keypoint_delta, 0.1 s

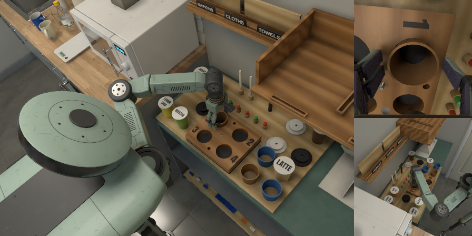R -29 1049 741, 0 100 0, 67 0 74, 90. Base. Camera 1128, -17 79 58, 98 21 0

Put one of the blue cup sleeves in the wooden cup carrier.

R500495500
